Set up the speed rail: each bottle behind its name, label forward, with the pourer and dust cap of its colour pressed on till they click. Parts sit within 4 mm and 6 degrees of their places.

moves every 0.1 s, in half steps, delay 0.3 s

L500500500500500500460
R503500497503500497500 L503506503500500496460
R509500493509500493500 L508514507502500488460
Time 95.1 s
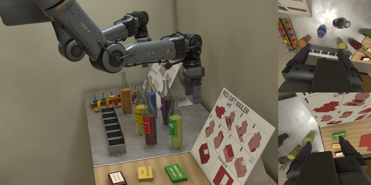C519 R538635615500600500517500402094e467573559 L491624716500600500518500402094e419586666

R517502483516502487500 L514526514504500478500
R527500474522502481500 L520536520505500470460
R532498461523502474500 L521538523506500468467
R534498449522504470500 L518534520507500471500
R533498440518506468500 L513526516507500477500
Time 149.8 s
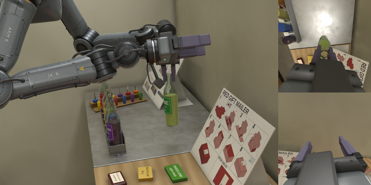C519 R539561518600497504502453412094e402570482 L516624647502598517599500489025e436582667

L433498580500502500500
L433498581
L433498580502502501500
L433498580502502501500
L433496580500502500500
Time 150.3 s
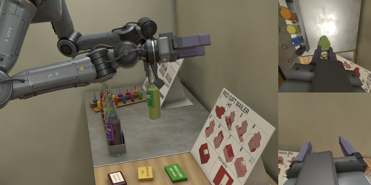C519 R539561518600497504502453412094e402570482 L498623669502599517599500487025e416583679

L433498580500502500500
L433498580
L433498580500502500500
L433498580
L432498577500502500500
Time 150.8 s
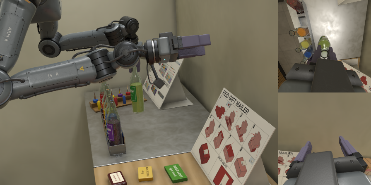C519 R539561518600497504502453412094e402570482 L479623691503598517599500485025e394582680

L432498577
L425498568499502502500
L419500555
L422504537500502500500
L433510518
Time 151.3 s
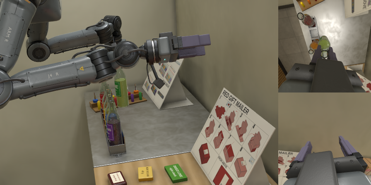C519 R539561518600497504502453412094e402570482 L460623713503598517599500483025e382583669

L457514505
L478516500
L492510499
hold
hold
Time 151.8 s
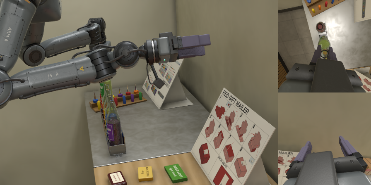C519 R539561518600497504502453412094e402570482 L443626720503598517598500482025e379584654

hold
hold
hold
L502516501501502498500
L504536501
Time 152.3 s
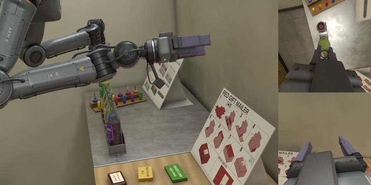C519 R539561518600497504502453412094e402570482 L442627720503599517598500482025e379585651

L505552498500500500500
L502558501
L500554500
L501544498
L500532500
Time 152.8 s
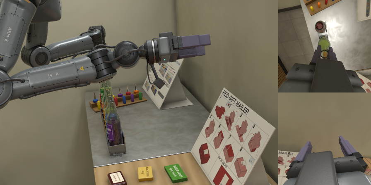C519 R539561518600497504502453412094e402570482 L443636720504598518598500482025e385586644

L500522500
L500512500
L500504500
L500500500
hold
